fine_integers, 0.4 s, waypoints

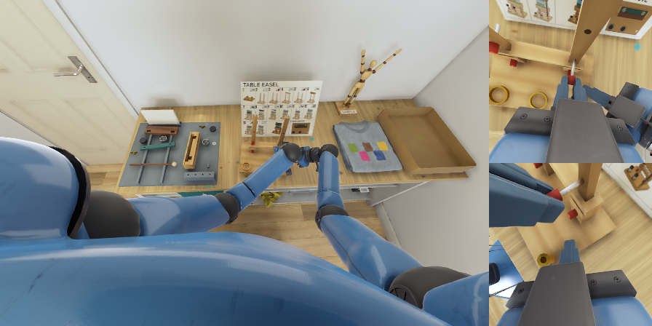R 602 -115 780, 17 61 -77, 97 -24 2, 0. L 599 -61 843, 55 9 -83, 17 -99 0, 12. Base. Camera 91 15 1593, 47 10 -87, 21 -98 0
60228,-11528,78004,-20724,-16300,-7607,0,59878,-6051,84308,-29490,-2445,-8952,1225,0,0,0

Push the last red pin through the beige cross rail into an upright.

59687,-11630,76582,-20821,-16299,-7225,26,61944,-5834,84218,-29526,-2480,-8869,0,-16,1,-1
